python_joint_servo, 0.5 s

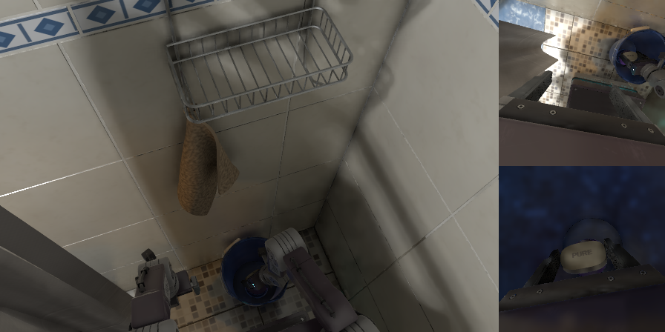R joints -10 99 89 -21 -28 -167, 400 -83 117, 27 22 -94, 32 -94 -13, 84. L joints -3 14 131 0 36 3, 334 173 518, 0 0 -100, 0 -100 0, 110. Torso joints 228. Camera 73 57 1689, 43 -16 -89, -33 -94 0
right.servo_j([-0.171, 1.734, 1.555, -0.373, -0.494, -2.919])
right.gripper.move(0.084)
left.servo_j([-0.053, 0.238, 2.281, 0.000, 0.623, 0.053])
left.gripper.move(0.110)
torso.move(0.228)

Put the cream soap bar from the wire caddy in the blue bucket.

right.servo_j([-0.171, 1.799, 1.477, -0.374, -0.487, -2.929])
right.gripper.move(0.080)
left.servo_j([-0.053, 0.240, 2.280, -0.001, 0.623, 0.053])
